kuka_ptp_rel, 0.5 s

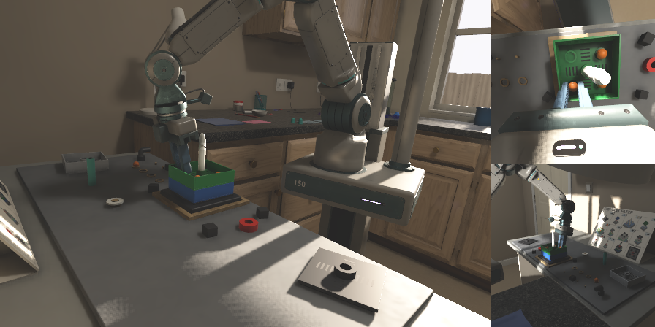R joints 13 35 -22 100 10 60 -24, 466 -238 90, -22 6 -97, 24 97 1, 18. Torso joints 475. Camera 965 258 295, -81 -53 -26, -56 83 7

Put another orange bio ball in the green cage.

PTP_REL {A1 0.02, A2 0.41, A3 0.10, A4 0.25, A5 0.13, A6 -0.82, A7 0.01}
GRIP(27.6)
